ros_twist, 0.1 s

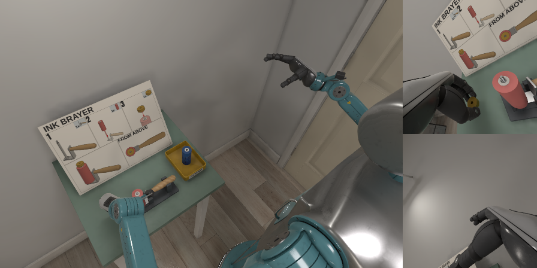R 466 -191 419, 30 95 4, 93 -30 19, 96, tips 15 -12 123, 21 106 124, 4 106 125. L 489 440 74, 0 0 -100, -92 -39 0, 21, tips 15 -29 124, 24 -64 125, 6 -65 125. Base. Camera 77 450 976, 45 -40 -80, -60 -80 6

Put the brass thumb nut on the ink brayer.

right_twist: {linear: {x: 0.000, y: 0.000, z: 0.000}, angular: {x: 0.00, y: 0.00, z: 0.00}}
right_gripper: {position: 0.096}
right_thumb: {thumb_x: 0.000, thumb_y: 0.000, thumb_z: 0.000}
right_index: {index_x: 0.000, index_y: 0.000, index_z: 0.000}
right_middle: {middle_x: 0.000, middle_y: 0.000, middle_z: 0.000}
left_twist: {linear: {x: 0.001, y: -0.052, z: 0.198}, angular: {x: 0.00, y: -0.01, z: 1.09}}
left_gripper: {position: 0.005}
left_thumb: {thumb_x: 0.005, thumb_y: -0.020, thumb_z: -0.005}
left_index: {index_x: -0.005, index_y: 0.011, index_z: 0.000}
left_middle: {middle_x: 0.000, middle_y: 0.010, middle_z: -0.005}
cmd_vel: {linear: {x: 0.000, y: 0.000}, angular: {z: 0.00}}
